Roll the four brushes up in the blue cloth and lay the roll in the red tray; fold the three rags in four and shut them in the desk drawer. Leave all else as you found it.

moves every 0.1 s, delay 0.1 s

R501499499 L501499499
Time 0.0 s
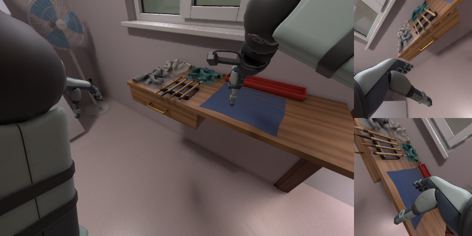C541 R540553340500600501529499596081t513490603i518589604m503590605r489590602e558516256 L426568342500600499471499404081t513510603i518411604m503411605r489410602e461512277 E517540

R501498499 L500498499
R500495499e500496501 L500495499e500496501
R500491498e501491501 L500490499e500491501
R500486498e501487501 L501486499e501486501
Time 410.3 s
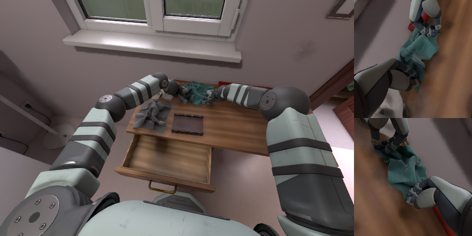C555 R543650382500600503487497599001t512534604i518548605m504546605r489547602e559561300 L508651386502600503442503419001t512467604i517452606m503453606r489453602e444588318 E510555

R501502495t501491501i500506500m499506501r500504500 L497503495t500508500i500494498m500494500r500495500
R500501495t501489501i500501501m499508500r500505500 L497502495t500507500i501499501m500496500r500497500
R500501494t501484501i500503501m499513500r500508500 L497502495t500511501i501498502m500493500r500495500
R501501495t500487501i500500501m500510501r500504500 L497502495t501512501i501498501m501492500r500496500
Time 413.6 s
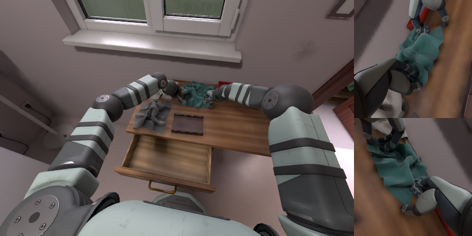C555 R544650381500600500486500599040t513512605i518566605m503565605r489566602e559560299 L506651384501600500442501418013t513474604i518450605m504448605r490454602e442587318 E510555

R500502501 Lm500501500r500501500
Rm500501500 Lt500501500
hold
Rt500501500m500502500
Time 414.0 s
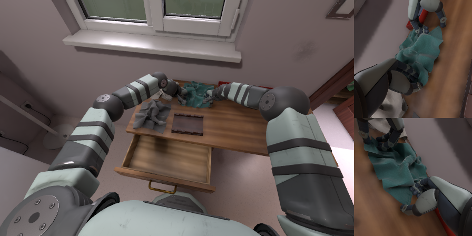C555 R544650382500600499486500599040t513513605i518565605m503565605r489566602e559562300 L506651384500600500442500418014t513476604i517451605m504449605r490455602e443587318 E510555

hold
Rm500502501
R500502499
R500503499m500502501 L499503498
R500504499 L499504498
L499504498499500501500
R501504498m500503501
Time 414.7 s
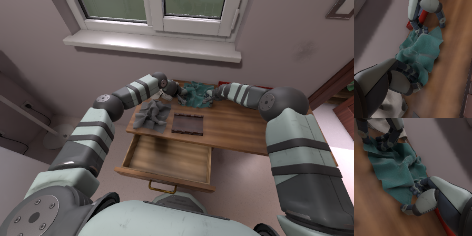C555 R544650383500600500486500599039t513513605i518565605m503564605r489566602e559562300 L506651384500600500442500418014t513476604i517451605m504449605r490455602e443587318 E510555

hold
R500505498m500504501
hold
Ri500502501 L499505499
hold
Rm500504501
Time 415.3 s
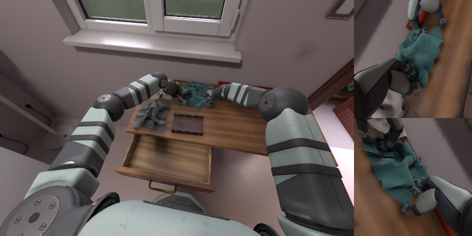C555 R544650383500600500486500599039t513513605i518565605m504565605r489566602e559562300 L506651384500600500442500418014t513476604i517451605m504449605r490455602e443587318 E510555

hold
Rt500502500i500499500m500500501r500498500 Lt500498500i500501500m500501501
R500505499t500504499i500497499m500499500r500495500 Lt501491498i500504498m500503499
R500505500t500512499i500493499m500497500r500494500 L499504498t501483495i500509496m500505498
R500505500t499502500i500498500r500498500 Lt502476490i499513494m500507497r500501500
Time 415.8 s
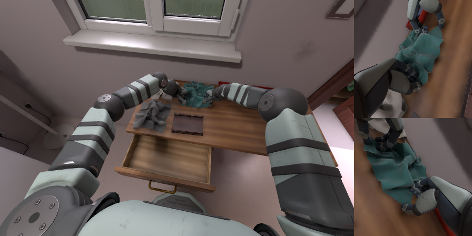C555 R544650383500600501486499599035t513516604i518563605m504564605r489562602e559563300 L506652384500600500442500418006t513471603i517454604m504451604r490455602e443587318 E510555

R500504500t500501500i500499500r500498500 Lt502480491
R500504500t501511498i500493499m500497500r500496500 L499503498i499512496m500504499r500501500
R500505500t502523493i500487497m500494499 Lt503481491i500513495m500504499r500502500
R500504500t502525491i499485496m500493498r500496500 L499504499
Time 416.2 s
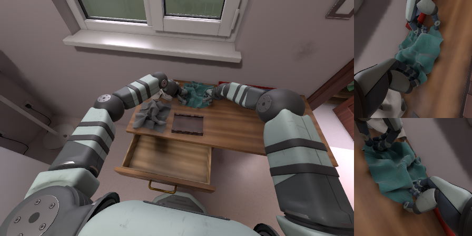C555 R544650384500600500486500599020t513525603i518557604m504560604r489558602e558564300 L506652384500600499442499418000t513467602i516455604m504455603r490456602e443587318 E510555

R500504500t502517493i499487497m500493499r500496500 Lt503479490i500514494m500505498r500503500
R500503501t501510496i500491498m500495500r500495500
R500504501t502510496i500491498m500496500
R500504501t502512495i500490497m500495499r500496500 Li494511496m501504499r500501500
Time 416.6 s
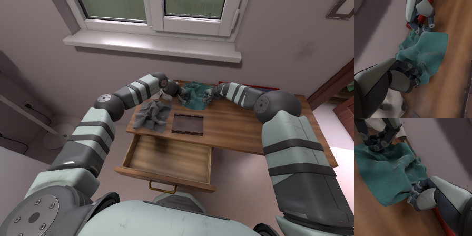C555 R544651385500600500486500599000t513538599i517549603m504552603r489554602e558565301 L506652384500600500442499418000t514465602i523458603m503457603r490458603e443587318 E510555

R499505501i499489496r500496500
R499505501t502513494m500496499 Lt503480490i494511495r500501500
R500505501t502514494i499488496r500497500 Lt503479490i496513494m500505498r500502500
R500505502
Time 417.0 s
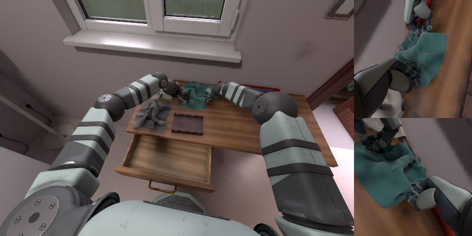C555 R544651387500600500486500599000t513538600i517549604m503549603r489549602e557567301 L506652384500600499442499418000t512465602i518458604m504457603r490459603e443587319 E510555

R500505502i500487495m500497499 Li500515493
R500505501t503515493i500486495m500496499r500499500 Lt505478490
R499505501r500499500 L499504499
Rt503515493i498487495m501495499r500498500 Lm501507497
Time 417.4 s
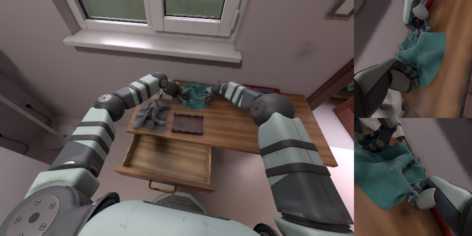C555 R544650388500600500486500599000t513539600i519548604m503549603r489547602e557569301 L506651384500600500442499418000t511466602i518457605m503457604r490461603e444587319 E510555

hold
Rt503516492 Lr500501500
Ri499486494m500495498 L500504499
Rr500499500 Lt504478489
hold
Rt503517492
hold
L500503499
R500502497499500499500 L500500499
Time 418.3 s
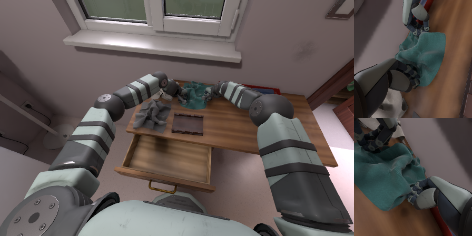C555 R544650388500600500486500599000t513539601i519547604m503548604r489544602e556569301 L506651384500600499442499418000t512465603i518457605m504456604r490462603e444587319 E510555

R500498497t503517491 L500497499
R500493496i498485494r500499500 L500492499
R500487494m501494498 L499486498501499499500i498516493
R501482492502501500500 L498480498502497498500
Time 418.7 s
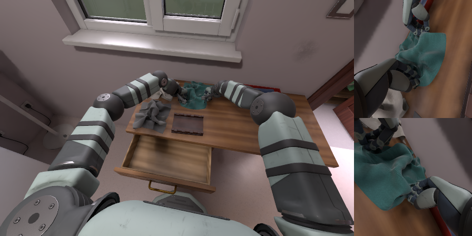C556 R543649387501600499486501599000t513539601i519548605m503548604r489544602e556566300 L506650383499600499442498418000t511465603i518457605m504456605r490462603e443586318 E510555

R501478489503502500500t503518491 L497477498503496498500
R502476488504502501500 L495475499504495498500t505477488m500508496
R503474488504502501500m500493497 L495474499504495498500t505476488i499516492
R504473488504502501500i497485493r500499500 L496472499504496498500e492493500
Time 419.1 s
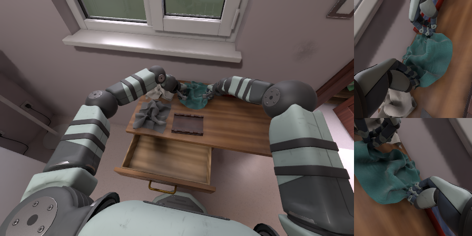C556 R544642384500600502488498599000t513539601i520547605m504548604r489543602e558555298 L505643383502600502446503416000t511466603i517458605m504457605r490462603e438583318 E510555

R503472489505501501500 L497472499504496498500e492494500
R503470491505501500500 L497471499504495497500e492493500
R504468492505501500500i498484493 L498468499505495497500e493490500
R504468492505501501500 L499467498505496498500e495489501
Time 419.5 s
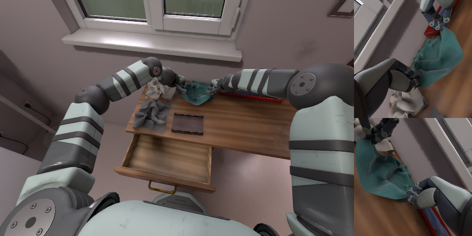C556 R545628380499600510490490599000t512540601i519547605m504548604r489543602e561542293 L503628384505599509453510412000t511466603i517458605m504457605r490462603e433578318 E510555

R504470493505501501500t503518490 L499469498504496498500i499517492
R502482496i493489495r500499500 L499482498
R501494498m500492496
Lm500508496
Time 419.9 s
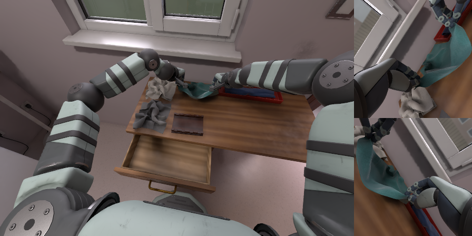C555 R546618378499599516491484598000t512541601i521543604m504548605r489542602e563534288 L502618384507599515458517411000t511466603i517458605m504457605r490462603e431575318 E510555

Ri499487494
Rm501492497 L501500499501500500500
L501499498
hold
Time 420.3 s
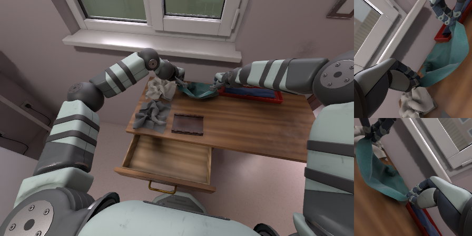C556 R546618377499599516491484598000t509541601i516544604m502548605r489542602e563534288 L502618384507599515458517411000t511466603i517458605m503457605r490462603e432575317 E510555

Rt507517491
hold
R500498499 L500498499
R502488498502502500500 L498488499501498500500
R505476497503504500500 L495476499502496499500
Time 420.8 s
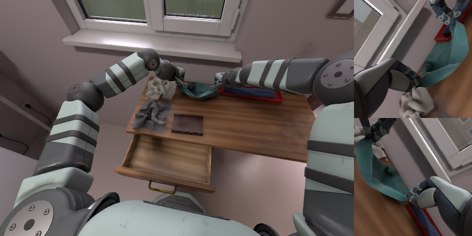C556 R546617377499599516492484598000t509541601i516544605m502548605r489542602e563534288 L502617384507599516458517411000t511466603i517458605m503457605r490462603e431575317 E510555

R506469496503504500500 L494470498502496499500
R505469496502504500500 L495470498502496499500
R504472498502505500500 L496472499502496500500
R503474499502504500500 L497473500502496500500e507489501
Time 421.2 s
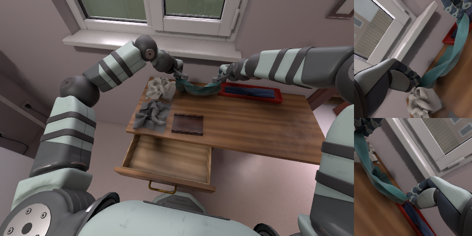C555 R549605377500598520498480598000t509541601i516544605m502548605r489542602e563528283 L500606384508598519464520409000t511466603i517458605m503457605r490462603e431569317 E510555

R502475499502503500500 L497474500501496499500
R503474499501503500500 L497475499501496499500
R502475498501503500500 L498475499502497500500
R502476498502503500500 L498476499502497500500
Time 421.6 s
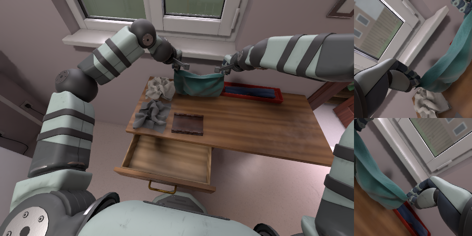C556 R550594377501598522503478597000t509541601i516544605m502548605r489542602e562523279 L499594385507597521469523408000t511466603i517458605m503457605r490462603e432563317 E510555

R502478499502503499500 L499478500501497500500
R502479500501503499500 L500479500501498500500e507484498
R501487500501502500500 L500486499501498500500e503487497
R500494500
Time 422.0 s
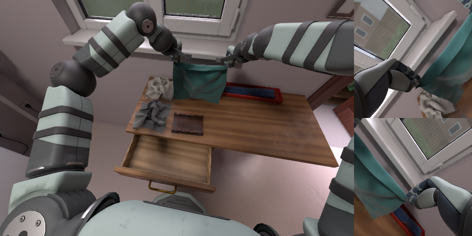C556 R551585377502597524507476597000t509541601i516544605m502548605r489542602e561519276 L499585385507597523473524407000t511466603i517458605m503457605r490462603e435557316 E510555

R500499499
hold
L500499499
hold
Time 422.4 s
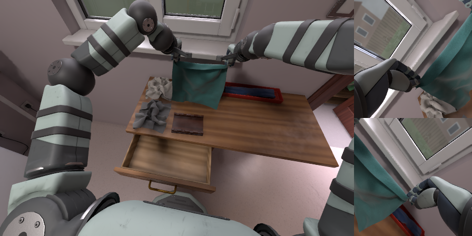C556 R550585377502597525507475597000t509541601i516544605m502548605r489542602e561519275 L498585385506597524473524407000t511466603i517458605m503458605r490462603e435555316 E510555

hold
hold
hold
hold
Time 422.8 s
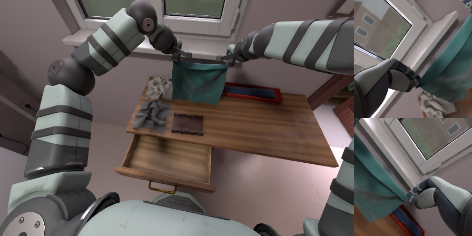C556 R550584377502597525507475597000t509541601i516544605m502548605r489542602e561519275 L498585385506597524473524407000t511466603i517458605m503457605r490462603e435555316 E510555

hold
hold
hold
hold
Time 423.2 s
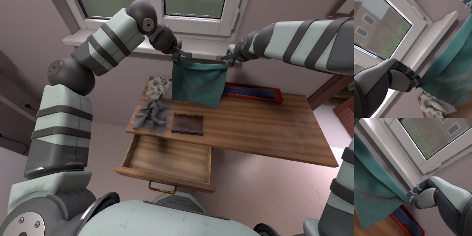C556 R551585377502597525507475597000t509541601i516544605m502548605r489542602e561519275 L498585385506597524473524407000t511466603i517458605m503458605r490462603e435555316 E510555

hold
hold
hold
hold
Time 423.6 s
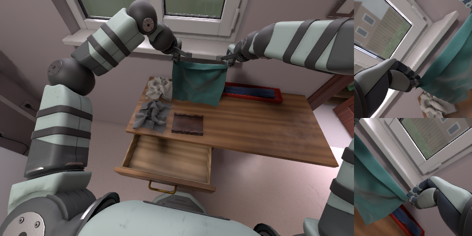C556 R551585377502597525507475597000t509541601i516544605m502548605r489542602e561519275 L498585385506597524473524407000t511466603i517458605m503458605r490462603e435555316 E510555

hold
hold
hold
hold
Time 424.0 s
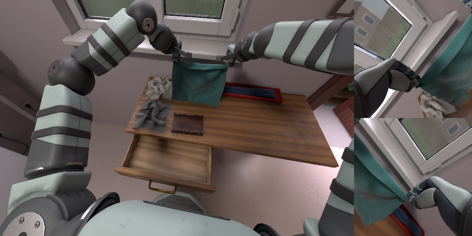C556 R551585377502597525507475597000t509541601i516544605m502548605r489542602e561519275 L498585385506597524473524407000t511466603i517458605m503457605r490462603e435555316 E510555

hold
hold
hold
hold
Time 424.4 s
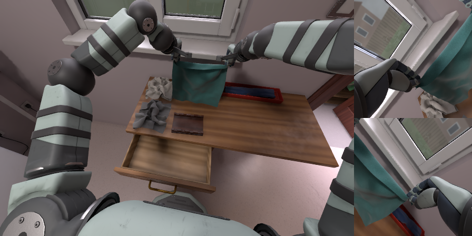C556 R550585377502597525507475597000t509541601i516544605m502548605r489542602e561519275 L498585385506597524473524407000t511466603i517458605m503458605r490462603e435555316 E510555

hold
hold
hold
hold
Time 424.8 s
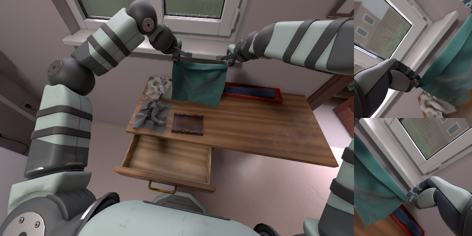C556 R550585377502597525507475597000t509541601i516544605m502548605r489542602e561519275 L498585385506597524473524407000t511466603i517458605m503458605r490462603e435555316 E510555

hold
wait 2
B500498500
B500489500
B500476500
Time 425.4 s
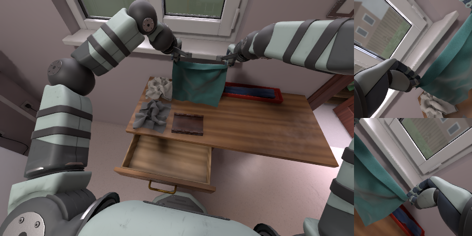C556 R551585377502597525507475597000t509541601i516544605m502548605r489542602e561519275 L499585385506597524473524407000t511466603i517458605m503458605r490462603e435555316 E510555

B500463500
B500453500
B499445499
B499439499
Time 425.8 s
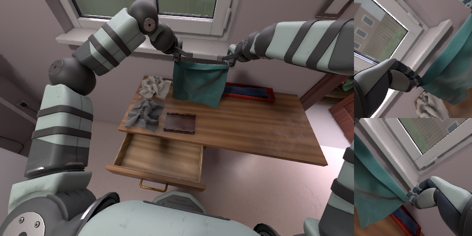C556 R552585377502597525507475597000t509541601i516544605m502548605r489542602e562519275 L500585385506597524473524407000t511466603i517458605m503458605r490462603e437555315 E510555

B500438500
B500439500
B500443500
B500450500
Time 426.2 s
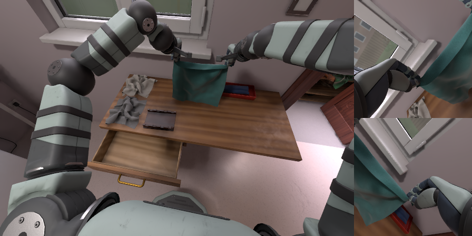C555 R550584377502597525507475597000t509541601i516544605m502548605r489542602e560519275 L498585385506597524473525407000t511466603i517458605m503458605r490462603e434555316 E510555

B500459500
B499471500
B500484500
hold
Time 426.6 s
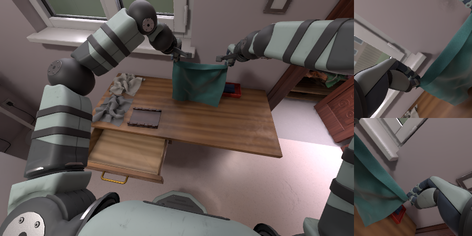C555 R550585377501597525507475597000t509541601i516544605m502548605r489542602e559519275 L498585385506597524473524407000t511466603i517458605m503457605r490462603e433555316 E510555

hold
hold
hold
hold
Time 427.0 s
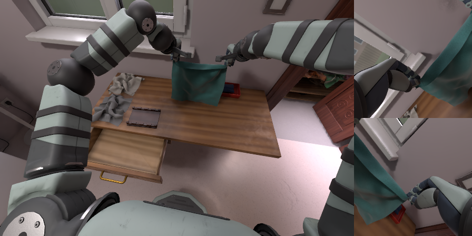C556 R550585377502597525507475597000t509541601i516544605m502548605r489542602e561519275 L498585385507597523474524407000t511466603i517458605m503457605r490462603e435555315 E510555

hold
hold
hold
hold
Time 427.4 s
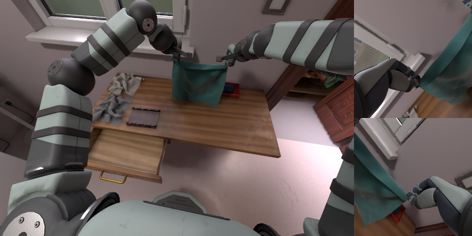C555 R550585377502597525507475597000t509541601i516544605m502548605r489542602e560519275 L498585385506597524473524407000t511466603i517458605m503457605r490462603e434555316 E510555

hold
hold
hold
hold
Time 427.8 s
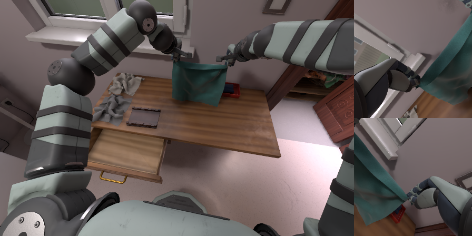C556 R551585377502597525507475597000t509541601i516544605m502548605r489542602e561519275 L498585385506597524473524407000t511466603i517458605m503458605r490462603e435555316 E510555

hold
hold
hold
hold
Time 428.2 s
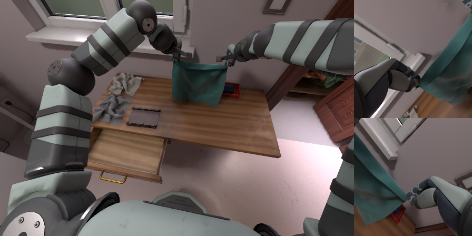C556 R551585377502597525507475597000t509541601i516544605m502548605r489542602e561519275 L498585385506597524473524407000t511466603i517458605m503458605r490462603e435555316 E510555

hold
R497499481496500500500 L497500481496500501500e497491497
R495499464492501501500 L494500464492500502500e491483493
R494497456490501501500 L492499457491499502500e491480492
R493497457490501501500 L493500457491499502500e493480491
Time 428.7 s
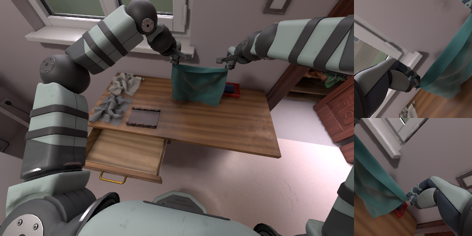C556 R549585369501598519508481598000t509541601i516544605m502548605r489542602e561515270 L497586378505598518473519406000t511466603i517458605m503457605r490462603e432552313 E510555

R494499460490501501500 L493502460490499503500e494480490
R494501463490501501500 L493503463490500503500e495480490
R494500463490500501500i500486493m502491496 L494502463491500502500e494480489
R493499462491500501500t507517491 L493502462491499502500e494481488
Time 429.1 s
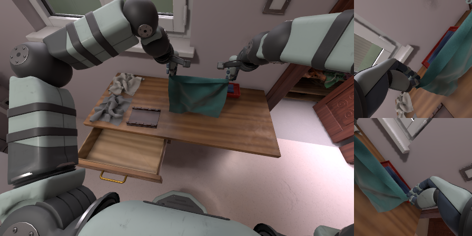C555 R547584355500600507509493599000t509541601i516545605m502548605r489542602e561510262 L495586363502600506474507404000t511466603i517458606m503457605r490462603e429543310 E510555

R493499460492501501500 L493501460492499502500e494482488
R493499460492501500500t505517491i495489495 L493501460492500502500e494482487
R494500462492501500500 L494501462492500502500e495481485
R494501465492501501500 L494502465492499502500e496481485
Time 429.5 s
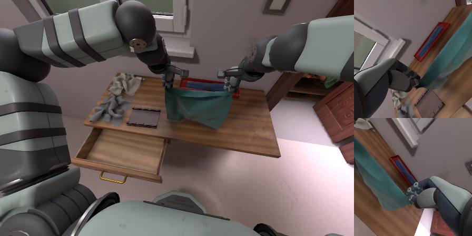C555 R544585338499600494510506599000t511542601i522542604m504549606r489542602e562505252 L491588346499600494475494403000t511466603i517457606m503457605r490462603e426535304 E510555

R494501470492500501500i499487494r500499500e508498489 L495502470493499502500e498484487
R496501475493500501500i500486493e512501495 L496503475493500502500e499487489
R497502481495500501500e511502498 L498505481495500501500e499490491
R498504485496500500500e509502500 L498506485497500501500e500491492
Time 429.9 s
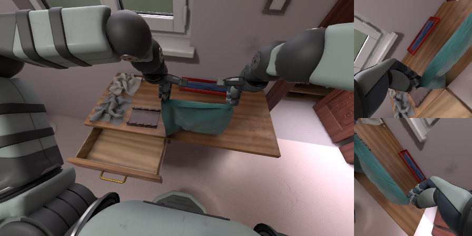C555 R541585323498598482510518598000t507542600i516543605m503550606r489541602e565504247 L489589331496598482476482405000t511466603i517457606m503457605r490462603e424528299 E510555

R498507487497500500500e510504504 L498508488498500501500e500493493
R498510489e512505507 L498510489498500500500e500494494
R499511492499500500500e511505509 L499511492498500500500e501496496
R499511494498500500500e508505510 L499511494t505476488e502498499
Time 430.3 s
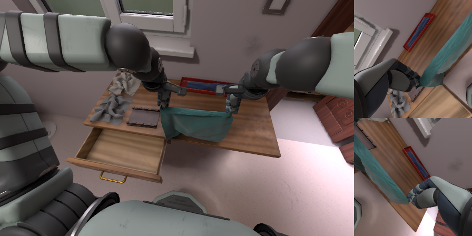C555 R540588318497597478510523597000t507542600i515543604m503550606r489541603e570505247 L488593326495597478476478405000t511465603i517457606m503457605r490462603e424524295 E510555

R500511499499500500500 L500511498e503500501
R501511503501500500500 L501511503e503501502
R502511508502500500500 L501510507501500500500
R502511513502500500500 L502510511502500500500m501508496
